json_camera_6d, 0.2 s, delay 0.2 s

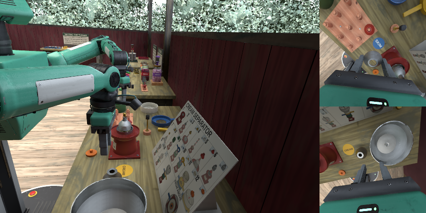R -161 119 565, -5 93 36, 7 36 -93, 41. L -211 -42 993, -7 93 37, 75 29 -59, 55. Base. Camera 537, 6 -93 -37
{"right": {"position": [-0.161, 0.119, 0.565], "rotation": [0.996, 0.027, 0.080, 0.065, 0.359, -0.931], "gripper": 0.041}, "left": {"position": [-0.211, -0.042, 0.993], "rotation": [0.657, -0.240, 0.715, 0.751, 0.291, -0.592], "gripper": 0.055}, "base": [0.000, 0.000, 0.000]}

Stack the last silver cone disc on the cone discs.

{"right": {"position": [-0.161, 0.119, 0.565], "rotation": [0.996, 0.026, 0.080, 0.065, 0.359, -0.931], "gripper": 0.041}, "left": {"position": [-0.174, -0.022, 0.902], "rotation": [0.657, -0.241, 0.714, 0.751, 0.286, -0.595], "gripper": 0.052}, "base": [0.000, 0.000, 0.000]}
